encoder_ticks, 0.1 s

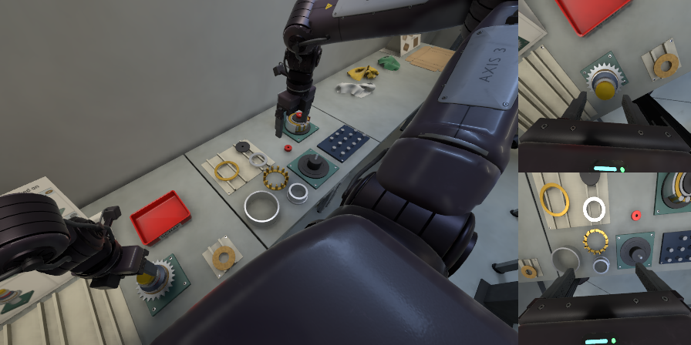R joints -12 125 2 103 -69 30 114, 417 -463 281, 0 0 -100, 0 -100 0, 110. L joints 115 30 -122 124 -63 8 142, 374 108 166, 0 0 -100, -60 -80 0, 64. Torso joints 830. Base. Camera 113 -52 674, 46 -41 -79, -66 -75 0
1911,3471,2067,3225,1266,2392,3341,110,3361,2394,660,3454,1331,2143,3663,64,830,0,0,2048

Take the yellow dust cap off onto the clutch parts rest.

1913,3470,2065,3226,1265,2391,3341,110,3349,2393,654,3451,1337,2127,3662,64,830,0,0,2048
